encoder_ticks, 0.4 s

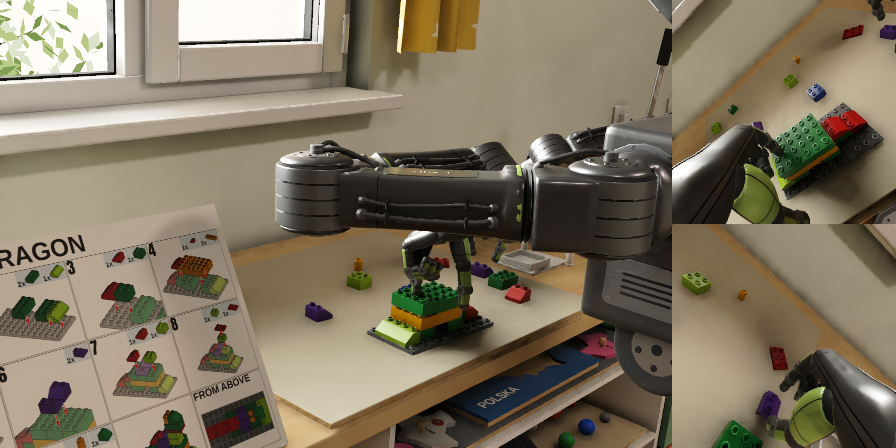R joints 90 59 -103 115 51 -58 65, 497 -233 56, -1 0 -100, 100 8 -1, 20, tips 15 22 124, 15 71 126, 7 44 74, -10 40 66, -21 39 59. L joints 87 39 -92 140 54 -93 98, 349 91 94, -10 0 -100, -99 4 10, 51, tips 15 -2 125, 14 -91 125, 6 -44 74, -10 -40 66, -22 -40 59. Torso joints 301. Base. Camera -398 1085 558, 67 -69 -28, -70 -71 6
3076,2723,871,3354,2631,1390,2783,20,15,22,124,15,71,126,7,44,74,-10,40,66,-21,39,59,3038,2491,1000,3637,2665,988,3161,51,15,-2,125,14,-91,125,6,-44,74,-10,-40,66,-22,-40,59,301,0,0,2048

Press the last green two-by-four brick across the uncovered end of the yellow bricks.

3075,2720,871,3349,2633,1391,2780,20,16,22,125,15,71,126,7,44,74,-10,40,65,-21,39,60,3002,2490,970,3623,2618,1006,3159,51,15,-1,125,16,-93,126,6,-44,74,-10,-40,66,-21,-39,60,300,0,0,2048
